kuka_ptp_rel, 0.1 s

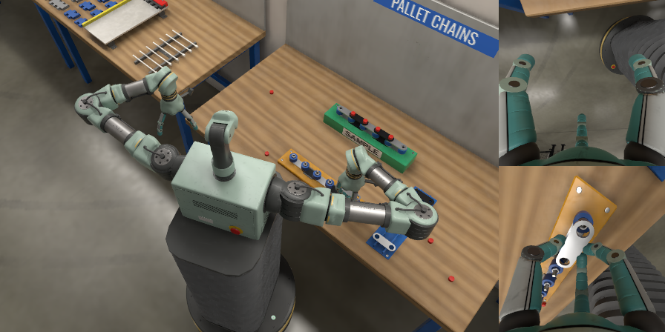R joints 74 85 -82 140 -130 104 47, 287 -367 908, 0 0 -100, -92 40 -1, 22, tips 0 -37 152, 9 5 147, -9 5 147. L joints 105 78 -93 132 -120 119 -76, 331 360 1009, 0 0 -100, 0 -100 0, 142, tips 0 82 147, 71 -41 147, -71 -41 147. Torso joints 359. Base. Camera -574 -346 2294, 51 23 -83, 35 -94 -4

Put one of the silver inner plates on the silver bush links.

R: PTP_REL {A1 -0.92, A2 0.76, A3 -0.43, A4 0.81, A5 -1.34, A6 -1.94, A7 1.68}
R: GRIP(6.8)
